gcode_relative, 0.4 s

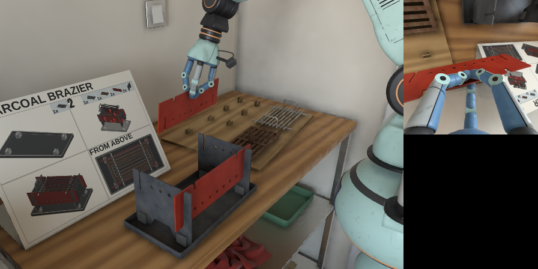R 519 116 205, 12 31 -94, 46 82 33, 0, tips 0 -7 145, 6 1 145, -8 5 146. Base. Camera -95 831 525, 57 -70 -43, -77 -63 1

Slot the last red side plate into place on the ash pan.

G91 G1 X-44.3 Y79.6 Z17.6 A0.1 B2.5 C-1.2 S25.8
